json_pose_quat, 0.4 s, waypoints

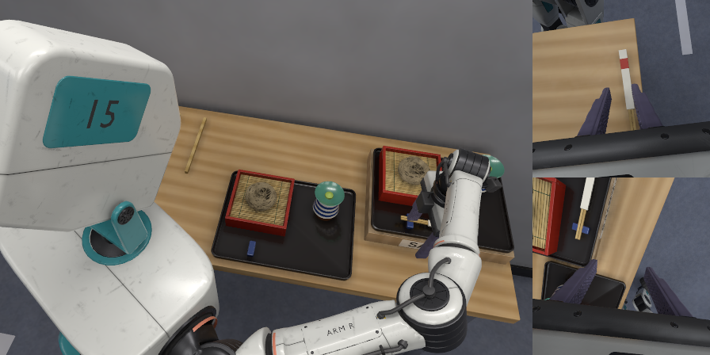R 582 -326 1020, 0 0 -100, -73 -68 0, 86. L 208 424 886, -31 -24 -92, -58 82 -2, 38. Base. Camera -6 -346 1866, 44 37 -82, 68 -73 4
{"right": {"position": [0.582, -0.326, 1.020], "rotation": [0.000, -0.916, 0.400, 0.002], "gripper": 0.086}, "left": {"position": [0.208, 0.424, 0.886], "rotation": [0.189, 0.293, -0.934, 0.071], "gripper": 0.038}, "base": [0.000, 0.000, 0.000]}

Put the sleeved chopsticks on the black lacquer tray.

{"right": {"rotation": [0.001, -0.917, 0.400, 0.001]}, "left": {"position": [0.200, 0.435, 0.884], "rotation": [0.197, 0.305, -0.929, 0.064]}}
